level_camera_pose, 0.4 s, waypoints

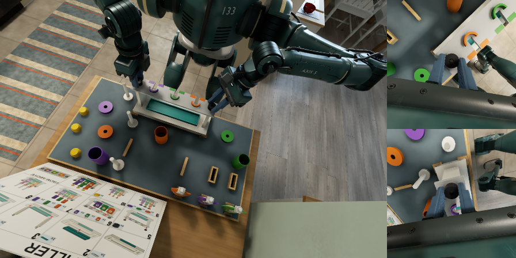R -114 489 374, 0 100 0, 31 0 95, 25. L 138 486 300, -42 90 -13, -30 0 95, 24. Base. Camera 1416, 13 91 39, 99 -14 0
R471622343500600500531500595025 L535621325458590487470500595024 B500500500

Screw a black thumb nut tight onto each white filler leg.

R471622344501600501531499595040 L535622325458590487469500595039
